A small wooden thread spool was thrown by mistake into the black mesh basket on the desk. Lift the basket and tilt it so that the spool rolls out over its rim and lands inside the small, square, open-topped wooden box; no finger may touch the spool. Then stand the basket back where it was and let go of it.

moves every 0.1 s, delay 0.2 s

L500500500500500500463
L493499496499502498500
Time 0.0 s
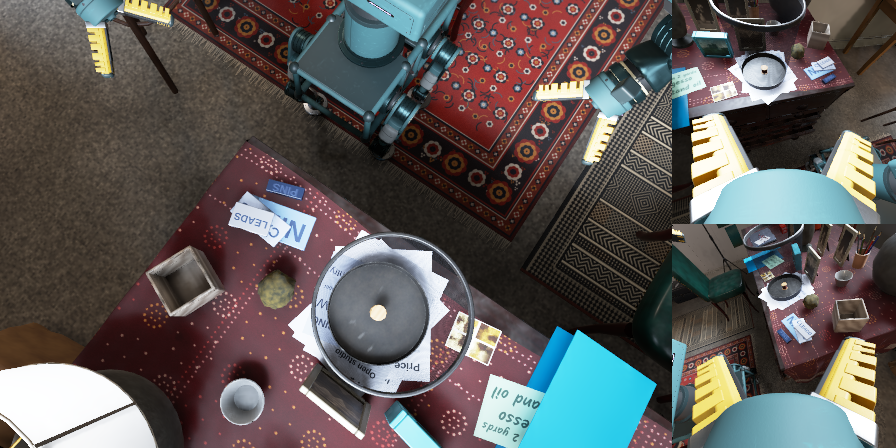C579 R423675353560555441427506432087e430602443 L589682323434562457446500584087e589589392

L483497490499505495500
L471495483498508492500
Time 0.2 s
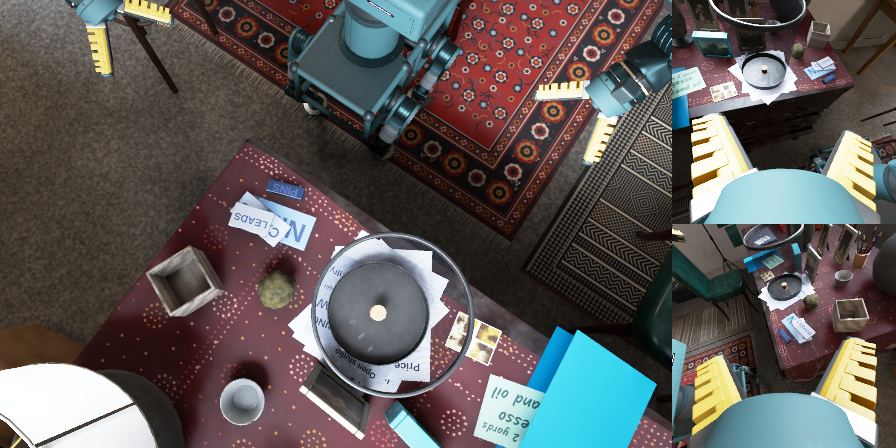C579 R423675353560555441427506432087e430602443 L588681323435563458447501585087e589589392

L461494477498509490500
L457494474497509490500
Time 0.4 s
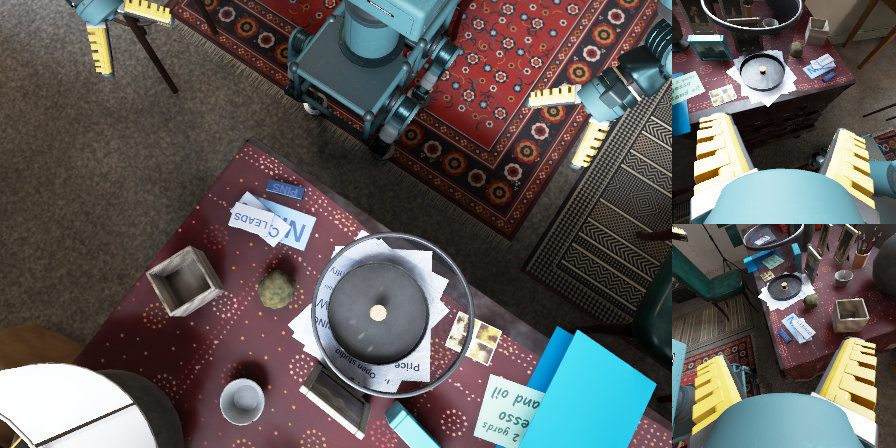C579 R423675353560555441427506432087e430602443 L582680319436566461452505588062e588589393

L456495474497509490500
L456496474497509491500
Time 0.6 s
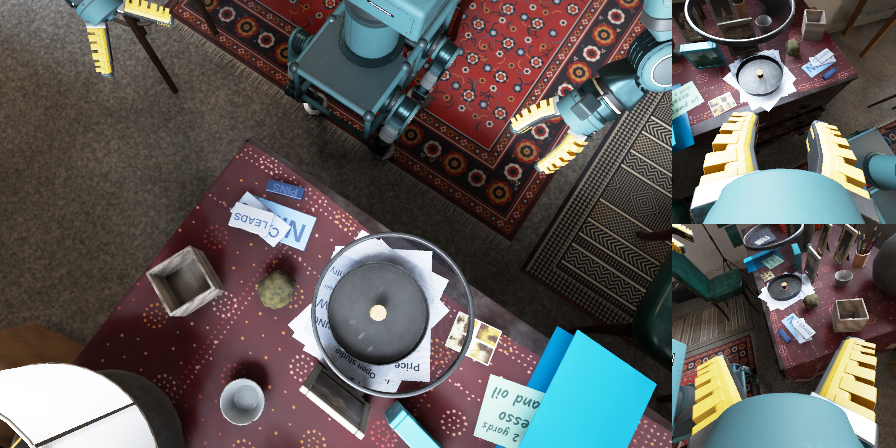C579 R423675353560555441427506432087e430602443 L572679313438570464459511591051e587589392

L456496473497508492500
L455498473497508492500
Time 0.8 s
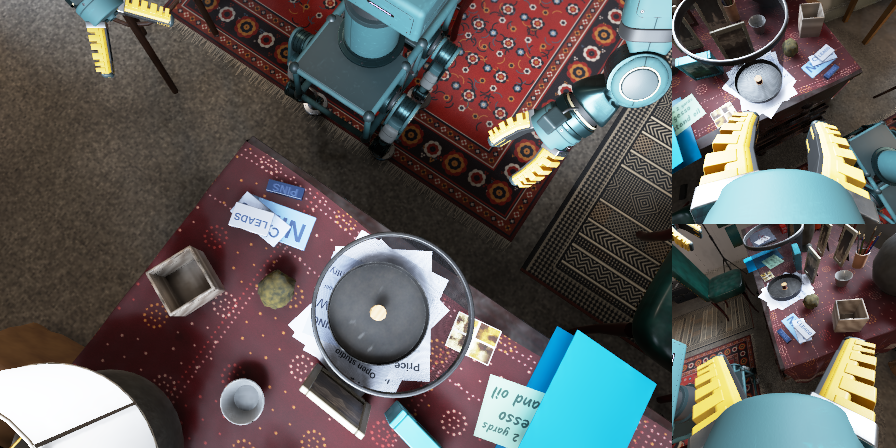C579 R423675353560555441427506432087e430602443 L565679309441573466464514592051e586589391

L456499474497507492500
L457501474497507492500
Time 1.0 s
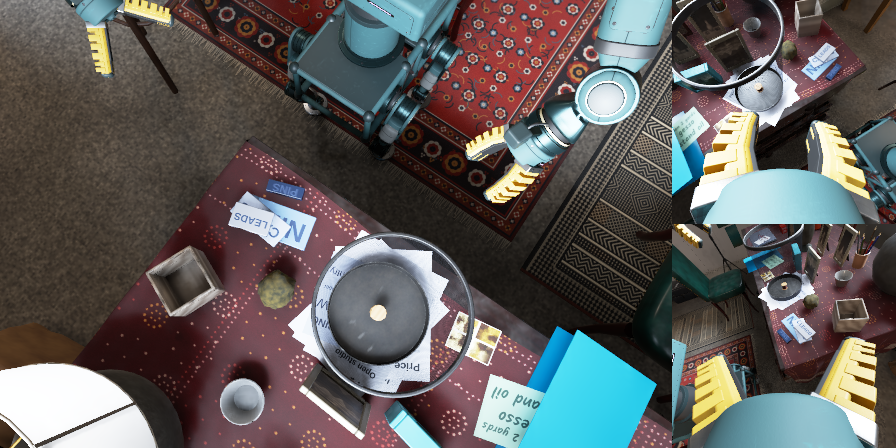C579 R423675353560555441427506432087e430602443 L553678301444577469473519595051e585591385

L457503474497507492500
L457507474496508492500
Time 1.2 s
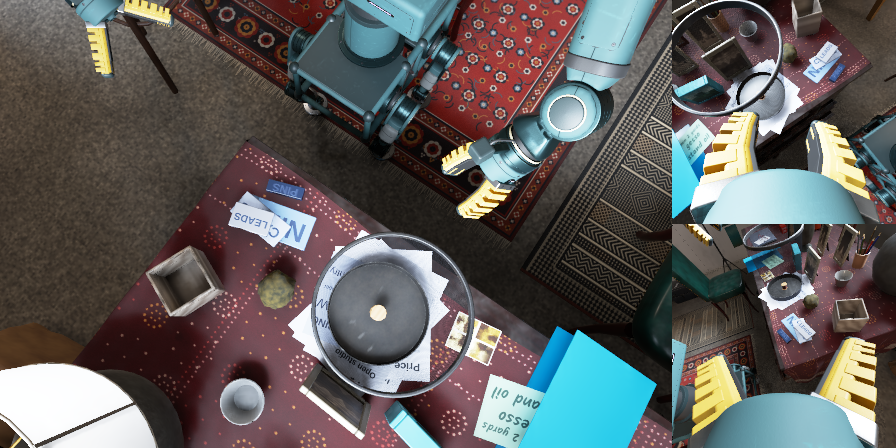C579 R423675353560555441427506432087e430602443 L543678296447579470480522595051e583593379

L462511476496508492500
L471514481496507493500
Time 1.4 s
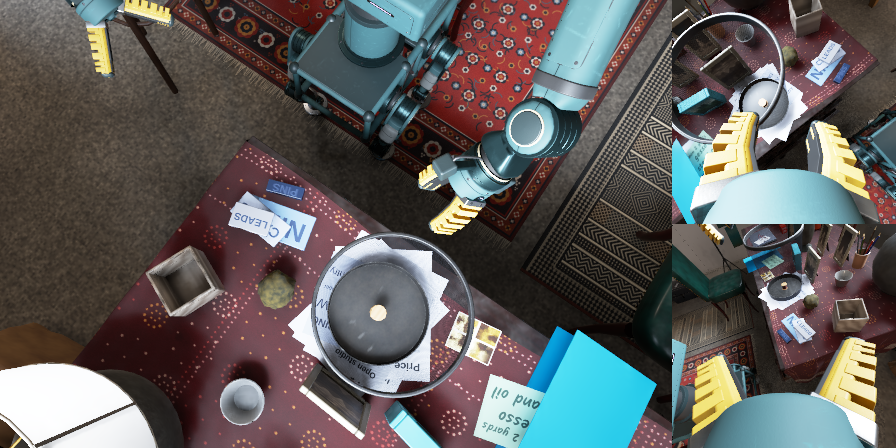C579 R423675353560555441427506432087e430602443 L533679290450582471487526596051e579595373

L482516488496506494500
L492513495497503496500
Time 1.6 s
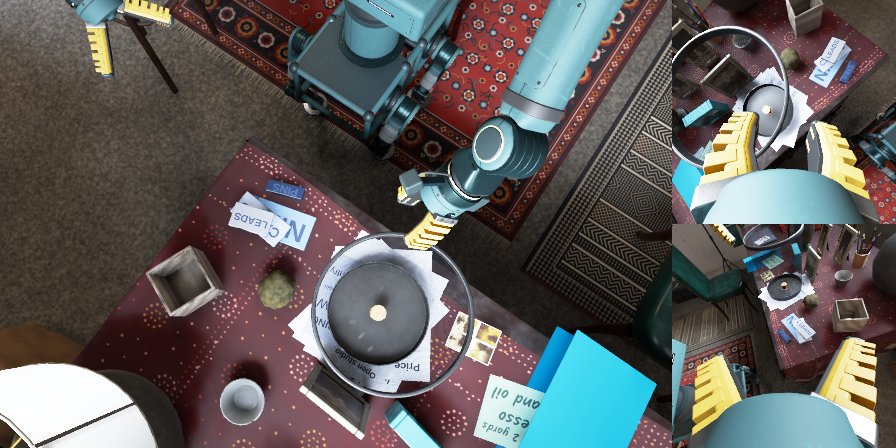C579 R423675353560555441427506432087e430602443 L526682285453584472494529596051e576598367

L498506498498501498500
hold
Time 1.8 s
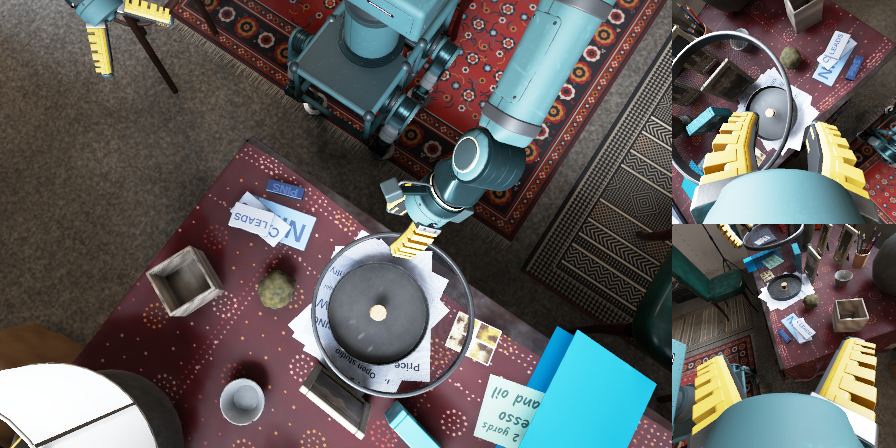C579 R423675353560555441427506432087e430602443 L524685284455585471498531595051e574600364

hold
L500502500
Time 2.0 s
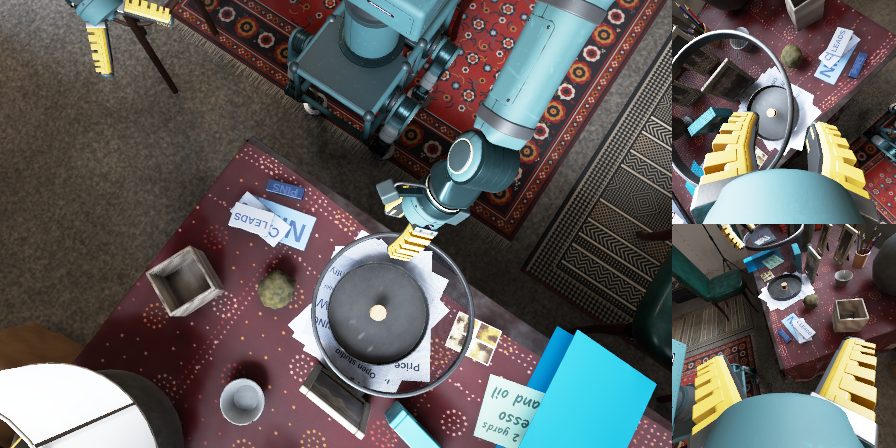C579 R423675353560555441427506432087e430602443 L524686284456585471499532595051e574600364

L500509500
L499518499
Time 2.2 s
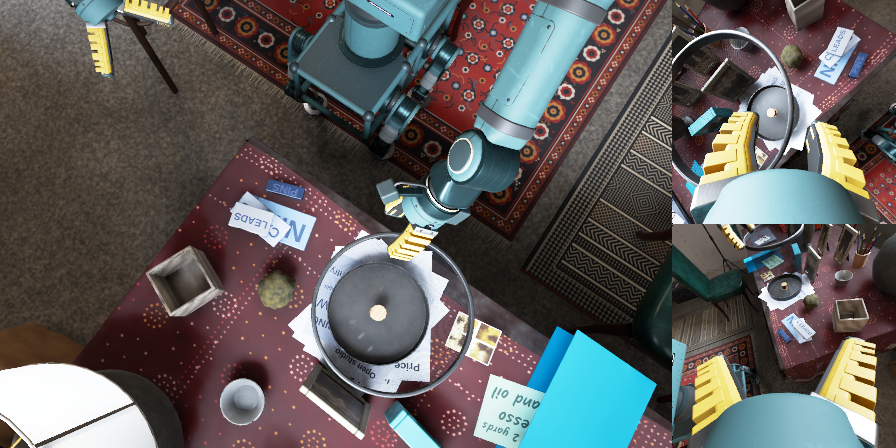C579 R423675353560555441427506432087e430602443 L524686284456585471498532595051e574600364

L499526497
L500529496
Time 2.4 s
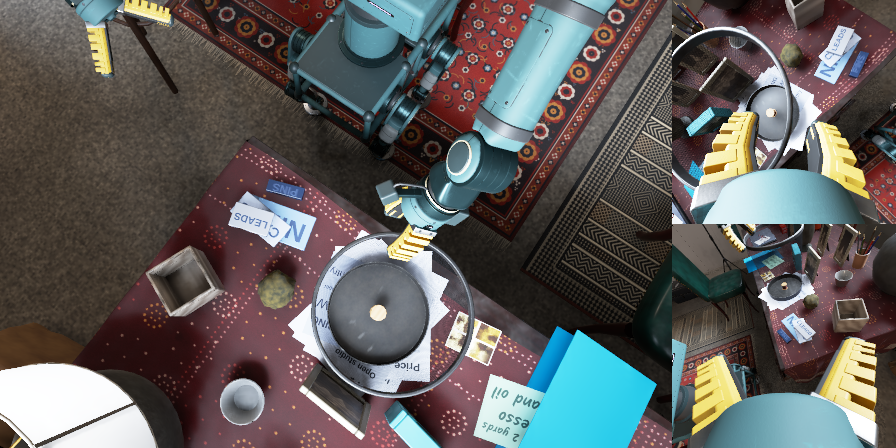C579 R423675353560555441427506432087e430602443 L524690283456585471498532595051e574601362

L500529497
L499525498500500500481
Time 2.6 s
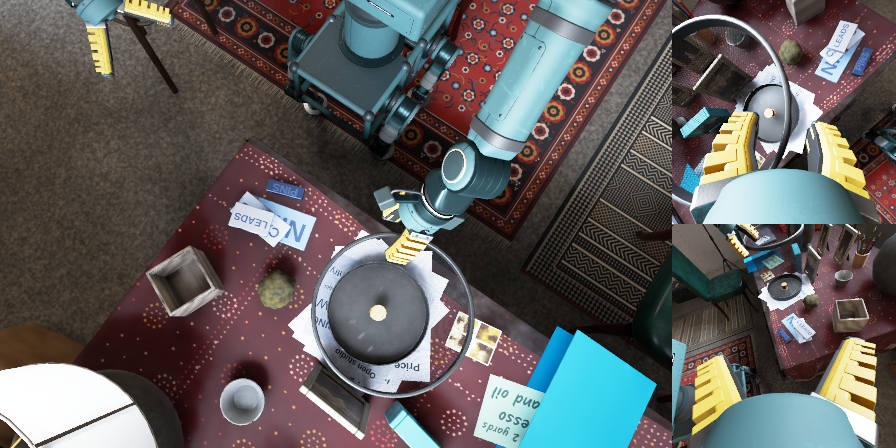C579 R423675353560555441427506432087e430602443 L524696283456585471498532595051e573604359

L499519499
L499512499
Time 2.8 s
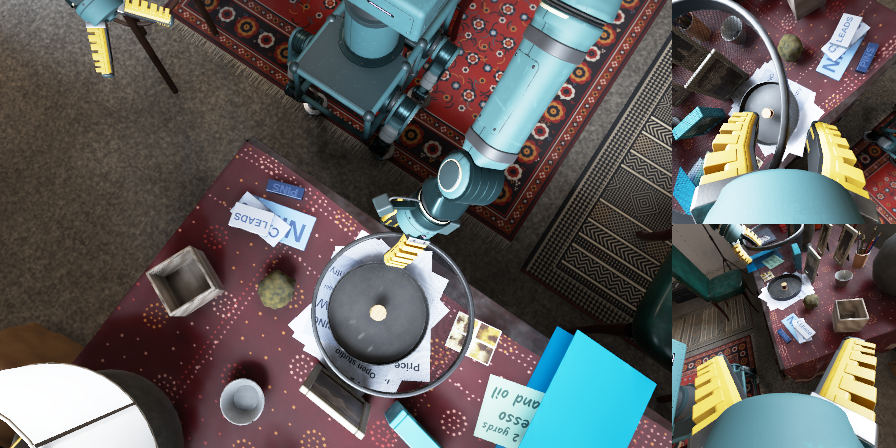C579 R423675353560555441427506432087e430602443 L524702282456585471498532595051e573607356

L500505499
L501502500
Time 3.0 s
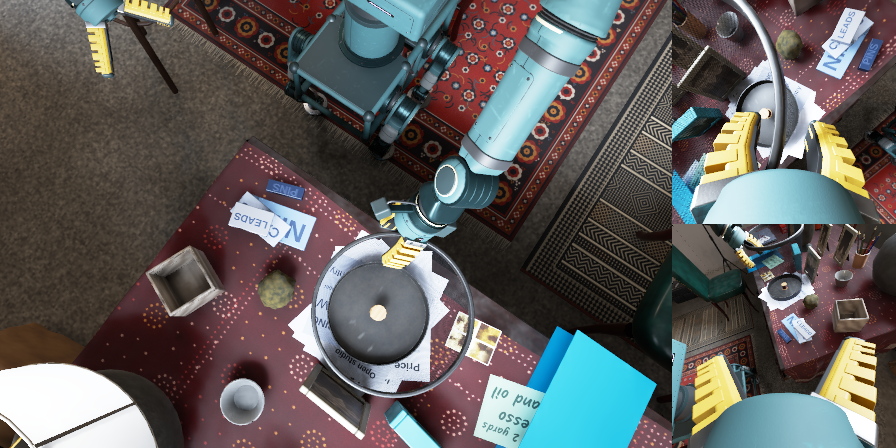C579 R423675353560555441427506432087e430602443 L524704282456585471499532595040e573608355

hold
L500501500500500500466
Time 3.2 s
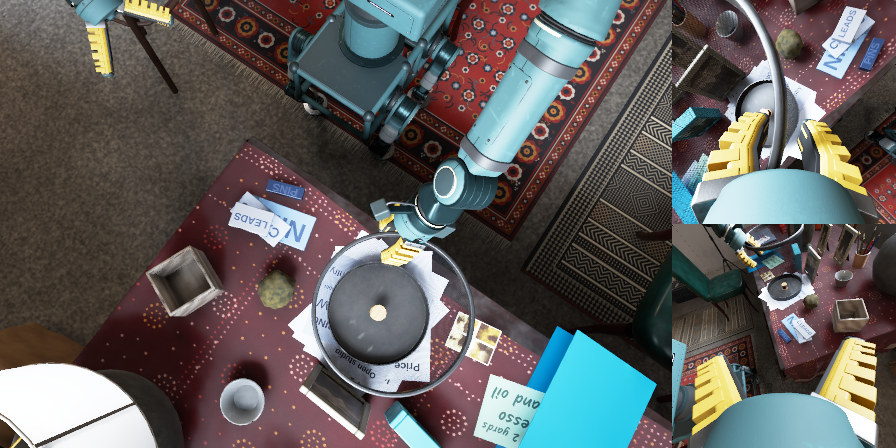C579 R423675353560555441427506432087e430602443 L524705282456585471499532595034e573609354

hold
hold
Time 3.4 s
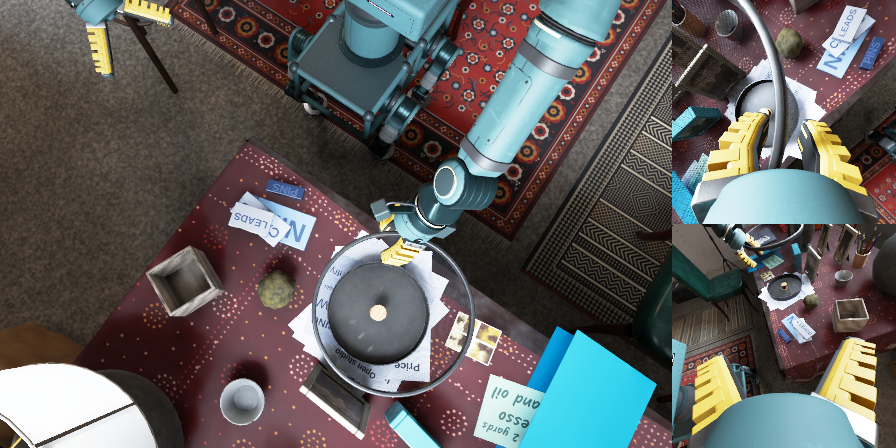C579 R423675353560555441427506432087e430602443 L524705282456585471499532595020e573609354

hold
hold
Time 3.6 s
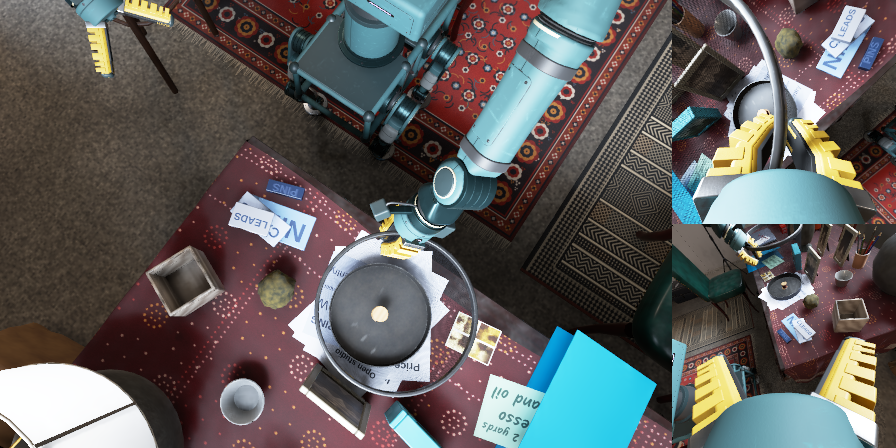C579 R423675353560555441427506432087e430602443 L524705282456585472499531595003e573609354

hold
hold
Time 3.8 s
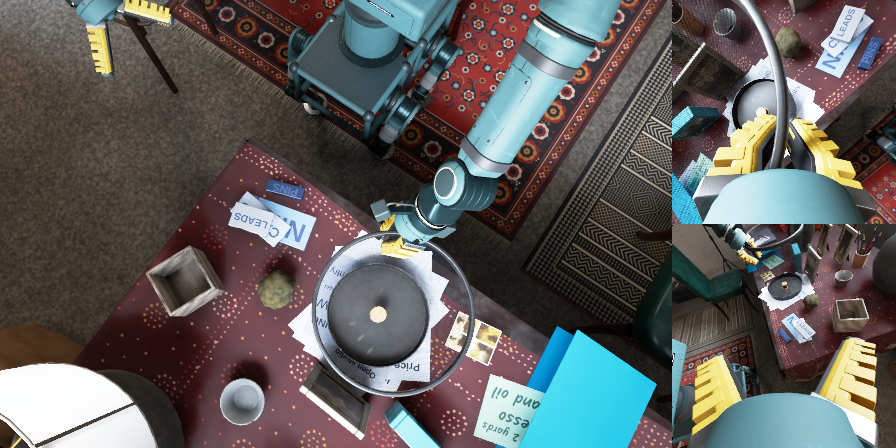C579 R423675353560555441427506432087e430602443 L524705282456585472499530595002e573609354

L500494500
L500486500e506495507
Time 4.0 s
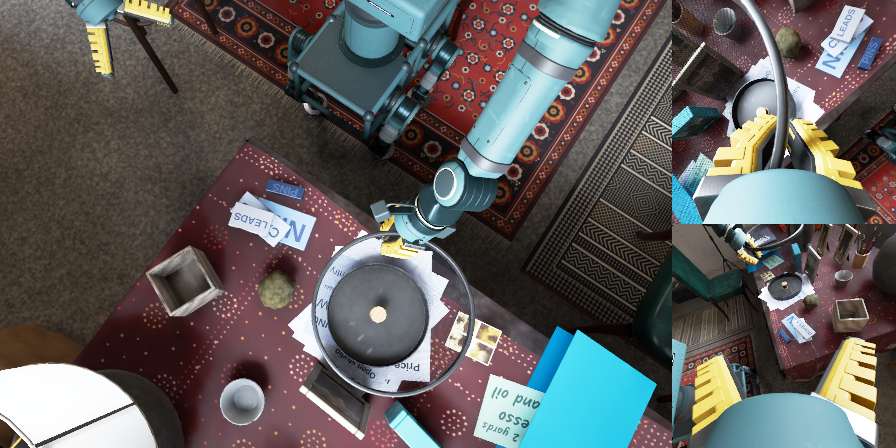C579 R423675353560555441427506432087e430602443 L524705282456585472499530595002e573609354

L498475501498500502500e507490511
L496468503499500504500
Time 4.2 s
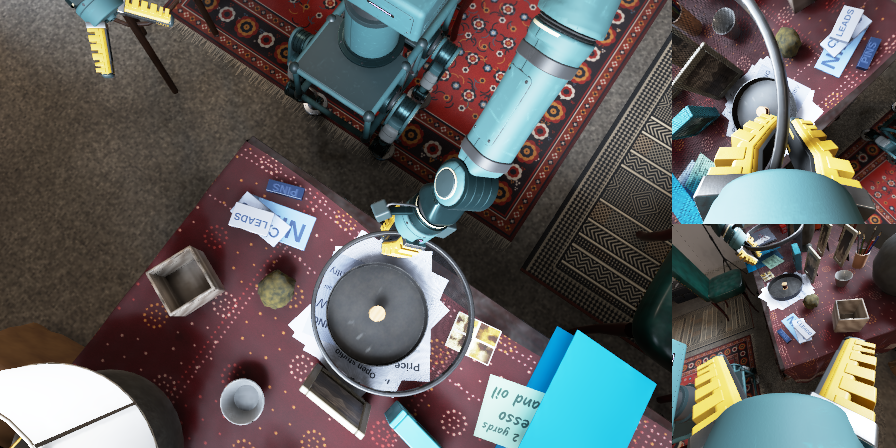C579 R423675353560555441427507432087e430602443 L524703282456586473499529596002e573608355

L494467503499500505500
L493473502499500504500
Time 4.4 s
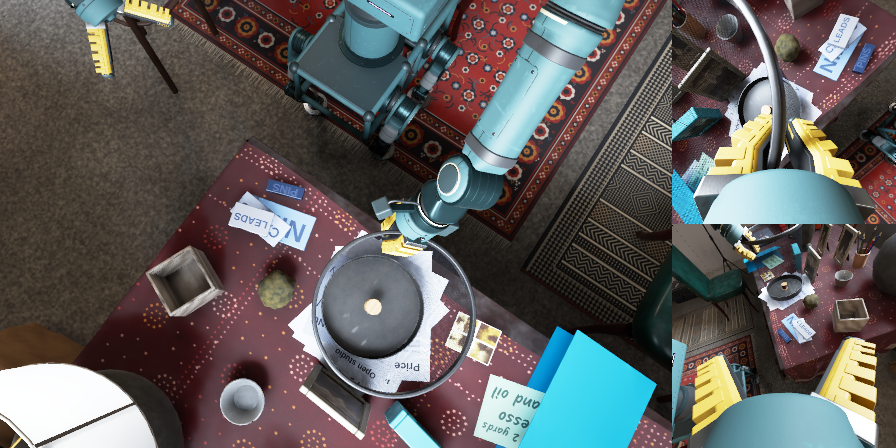C579 R423675353560555441427506432087e430602443 L523696283454585474498529596002e574605358

L495484501499500503500
hold
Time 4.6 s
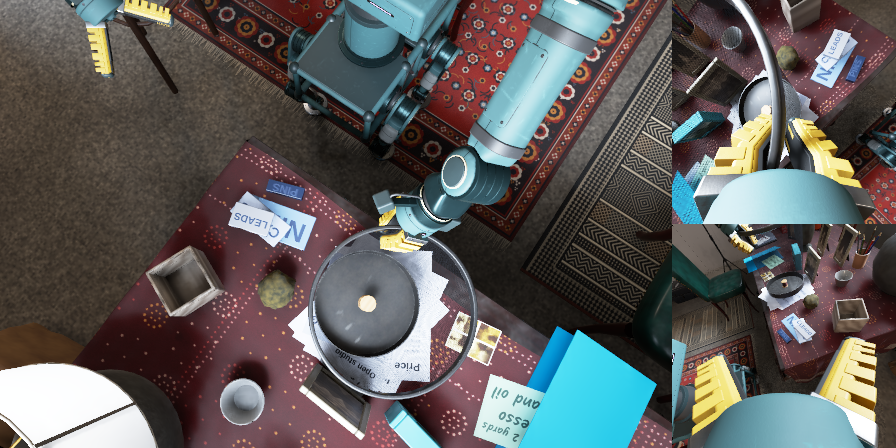C579 R423675353560555441427506432087e429602443 L522691283451583474497528596002e575603360

hold
L500499500497500500500
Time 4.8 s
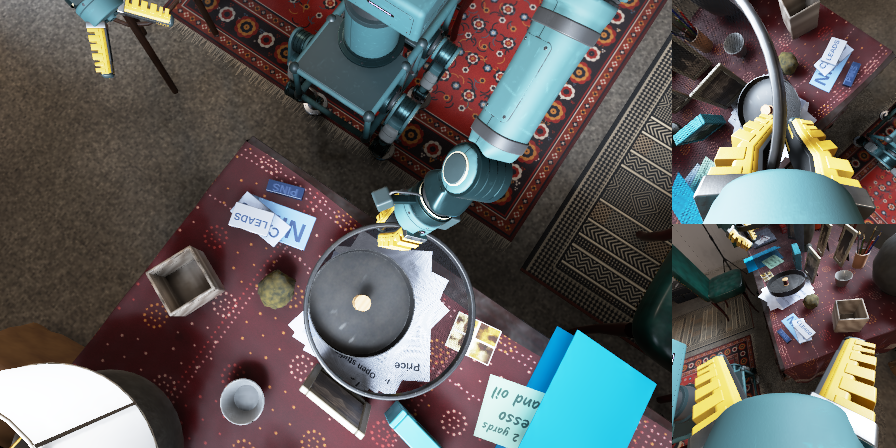C579 R423675353560555441427506432087e429602443 L521689283450583475497527596002e575603360

hold
hold
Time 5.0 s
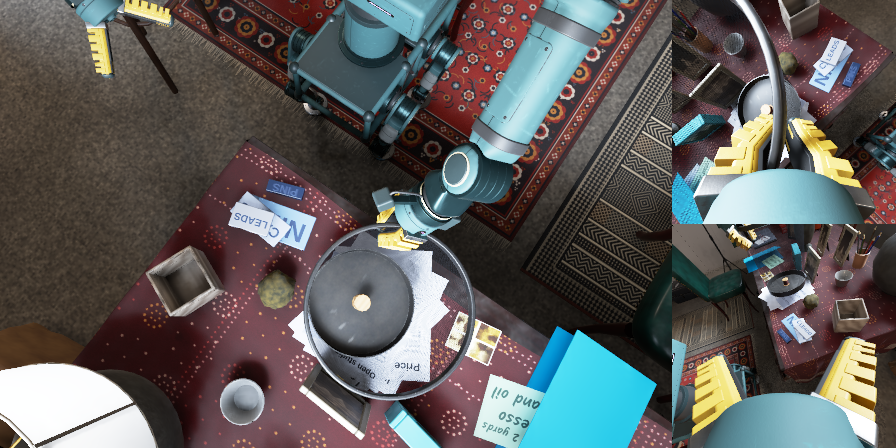C579 R423675353560555441427506432087e429602443 L521690283450583474497528596002e575603360

L494487502499501504500
L487477503501501508500
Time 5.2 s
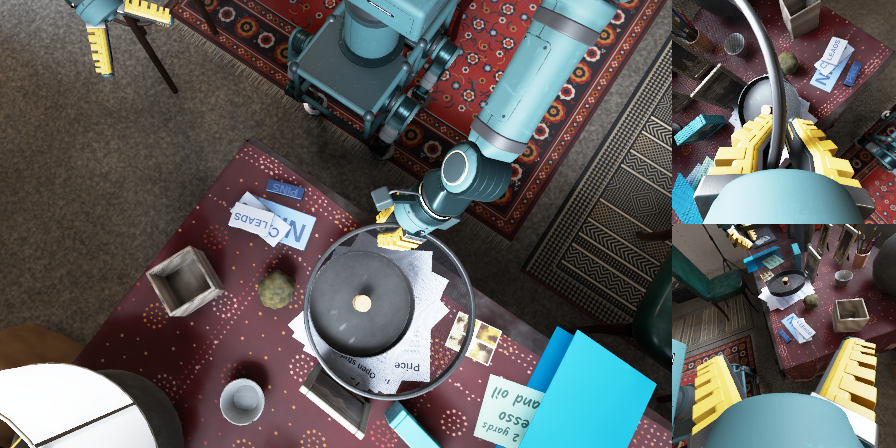C579 R423675353560555441427506432087e429602443 L521690283451583474497528596002e575603360

L480472505503501512500
L473472506504501515500
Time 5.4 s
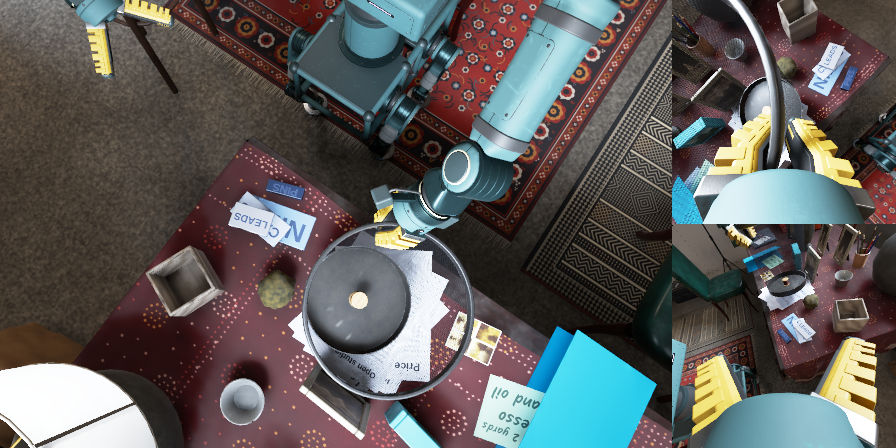C579 R423675353560555441427506432087e429602443 L518685284446581477497526597003e576602361

L469474507505501516500
L466478507505501516500
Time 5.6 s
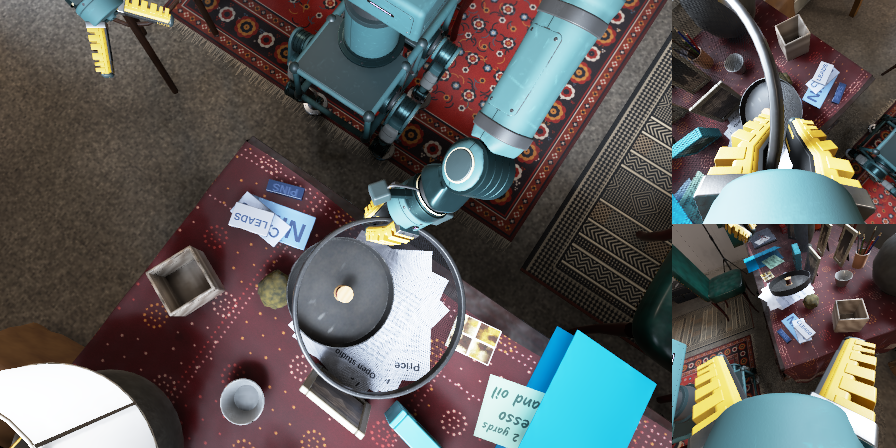C579 R423675353560555441427506432087e429602443 L512679285437575481495521598003e576602362

L462480508505501516500
L459482508505502516500
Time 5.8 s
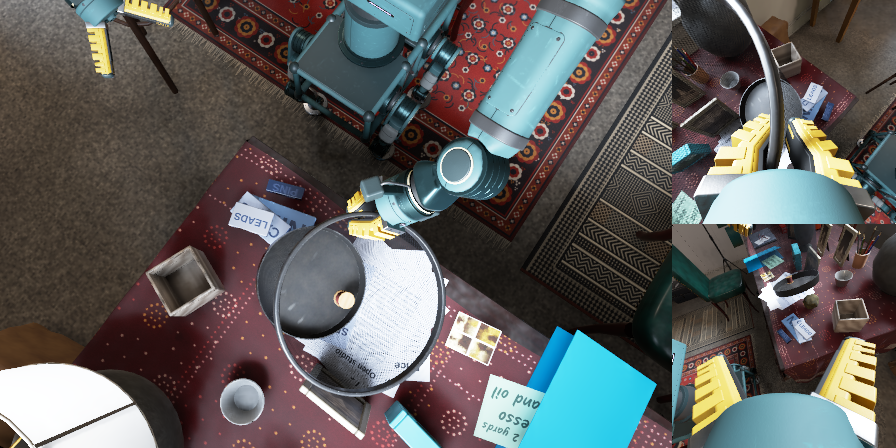C579 R423675353560555441427506432087e429602443 L505674287428568485493515599003e576603361

L458486508506502516500
L456489508506502517500
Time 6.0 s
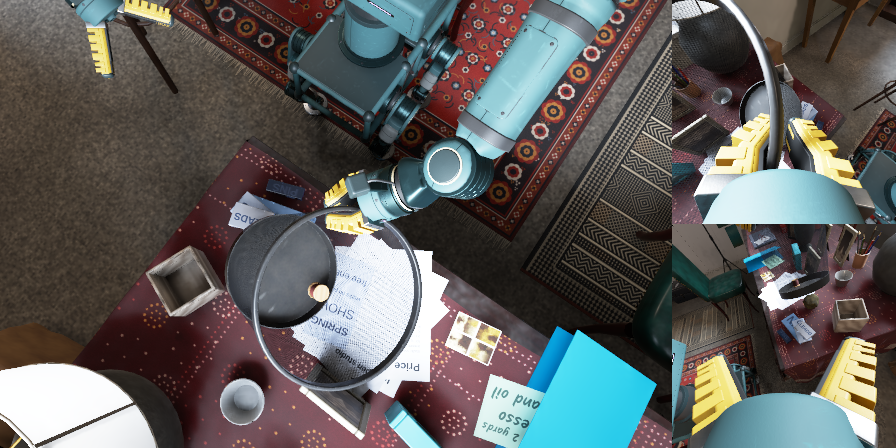C579 R423675353560555441427506432087e429602443 L496670288421560489493509599003e576605358

L455492508506502517500
L454494509506501517500
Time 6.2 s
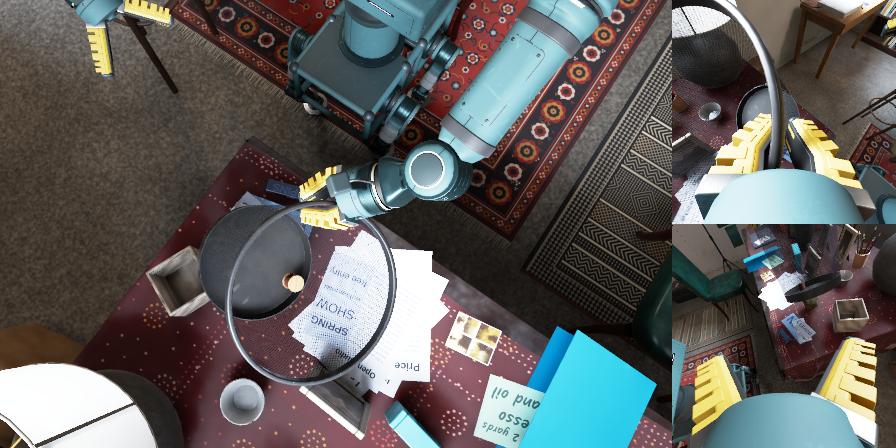C579 R423675353560555441427506432087e430602443 L486668290414551493493502600003e574608355

L454497509506501517500e495529476
L453500508505502517500e494535474
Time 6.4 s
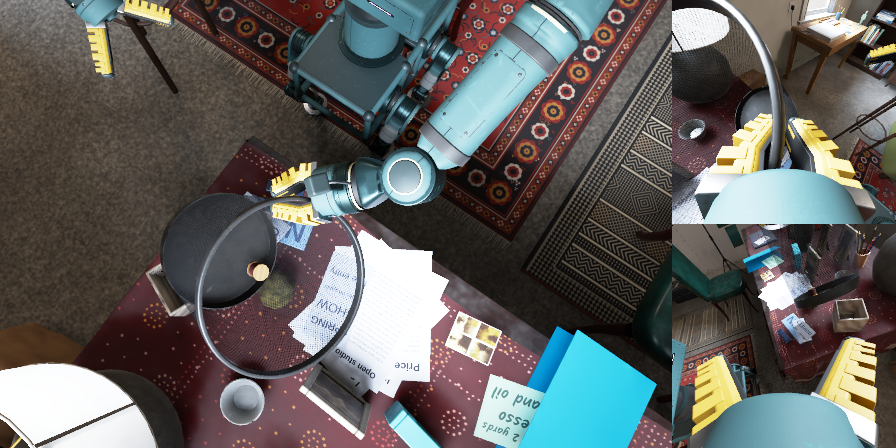C579 R423675353560555441427506432087e430602443 L476667292408540496494496600003e573613350

L454503507506501517500e491540472
L455505508506501516500e488543473
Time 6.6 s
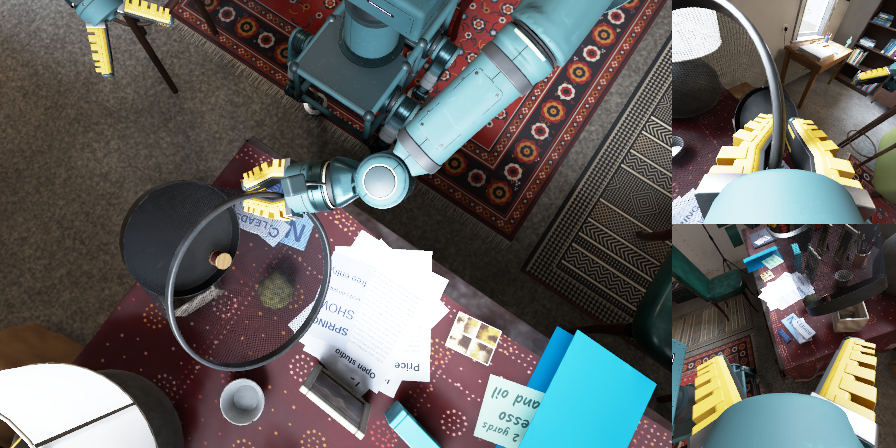C579 R423675353560555441427506432087e430602443 L465667294404529500497490599003e571620345

L456508508506501516500
L456511508506502517500
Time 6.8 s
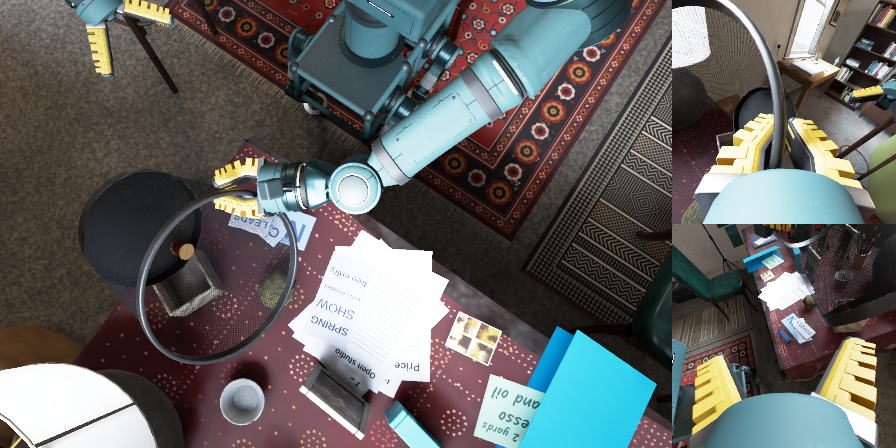C579 R423675353560555441427506432087e430602443 L455669295402518502499485599003e568629339

L459514507506502517500
L461516507506501517500
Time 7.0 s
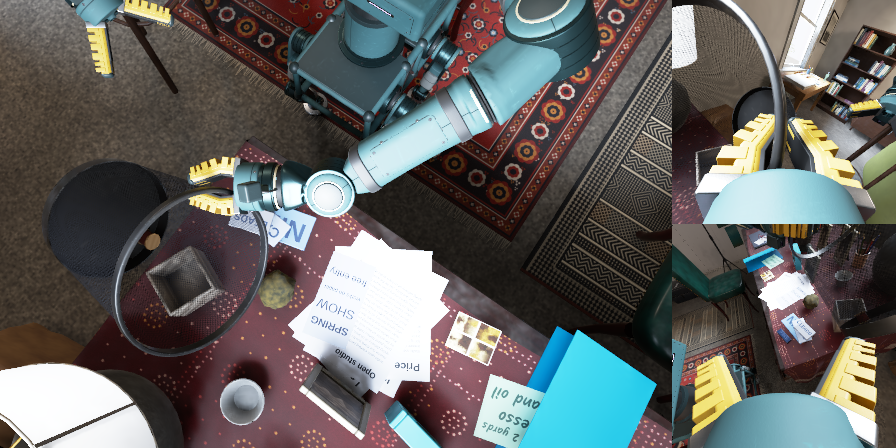C579 R423675353560555441427506432087e430602443 L445671297400506504503479598002e563640334

L463519507507501518500
L466521506507502518500
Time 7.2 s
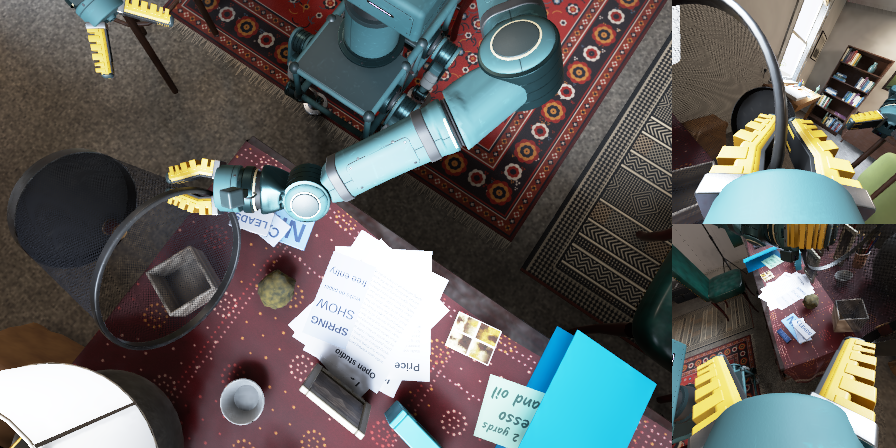C579 R423675353560555441427506432087e430602443 L436675298400494505507474596002e558652330

L469525506507502517500
L474526505506501516500
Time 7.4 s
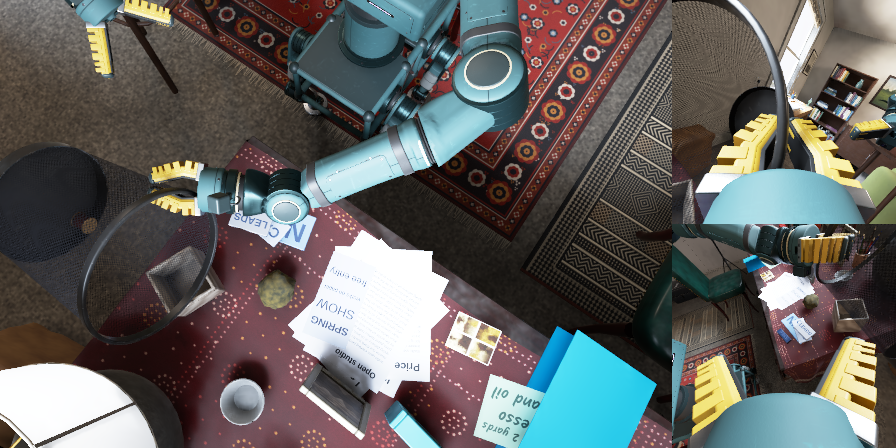C579 R423675353560555441427506432087e430602443 L429680299402481506512470595001e551664329

L479525505506501515500
L484522504505501513500
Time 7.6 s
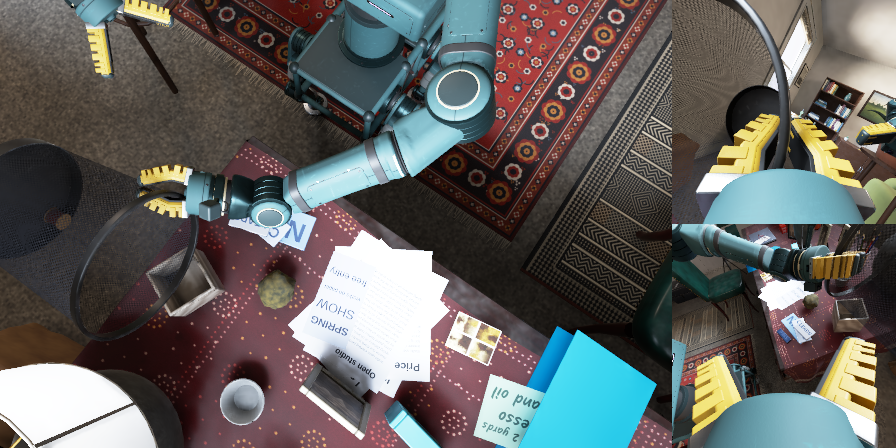C579 R423675353560555441427506432087e430602443 L423685300405470506516466593001e543675329

L490517502503500511500
L495512502502500508500
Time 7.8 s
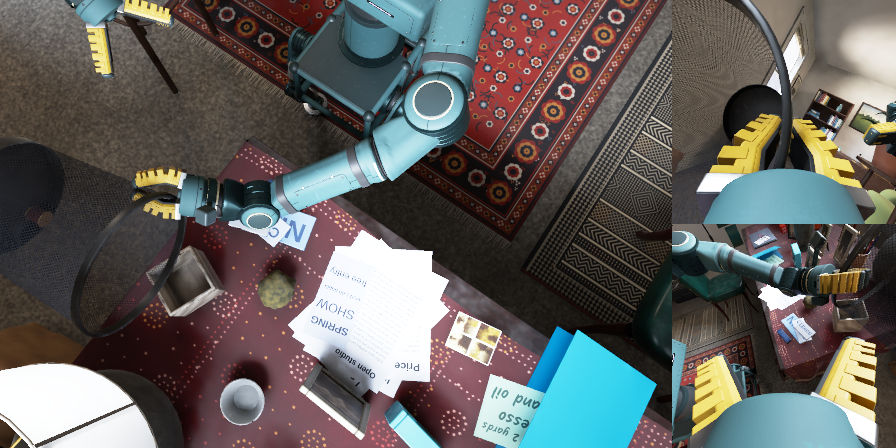C579 R423675353560555441427506432087e430602443 L419691300408461505520463591001e537683331

L498506502501500505500
hold
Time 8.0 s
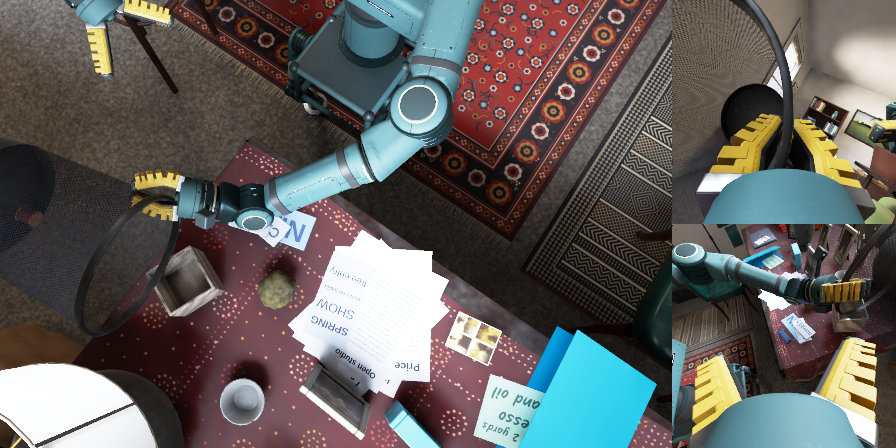C579 R423675353560555441427506432087e430602443 L418694300410457504522463590000e534687333

hold
hold
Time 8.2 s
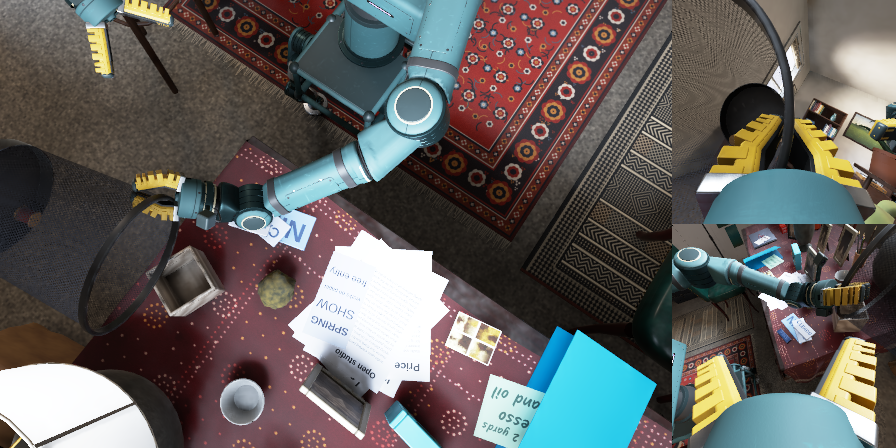C579 R423675353560555441427506432087e430602443 L418694301410457504522462590000e534688333

L500499500499501504500
L501499499500500506500
L503499498502500508500
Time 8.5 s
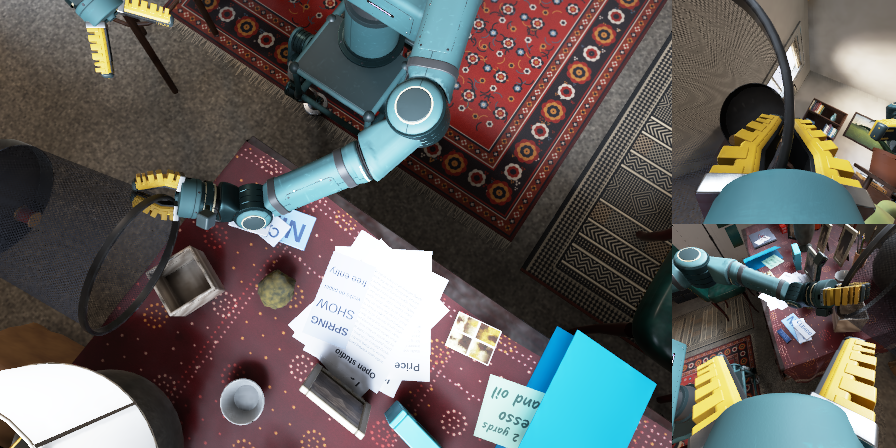C579 R423675353560555441427506432087e430602443 L418694301410457504522462590000e534688333

L507499496503500509500
L510499495503500510500
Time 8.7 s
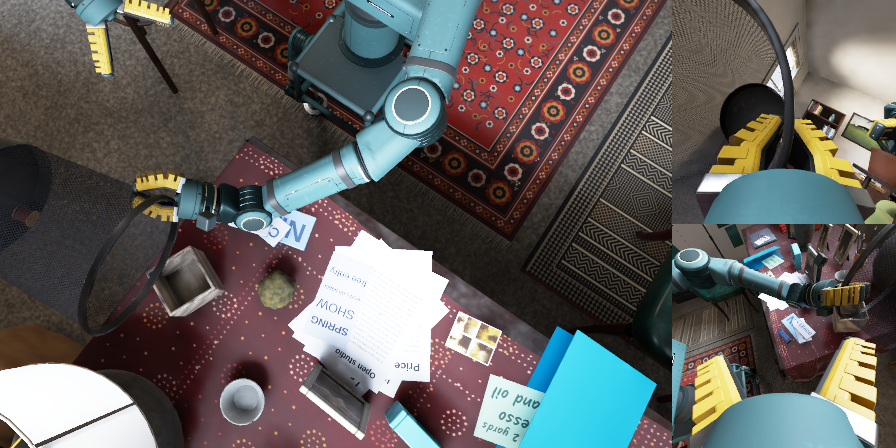C579 R423675353560555441427506432087e430602443 L418695300412454504524462589000e533690334

L512499494503499511500
L513499495503500512500
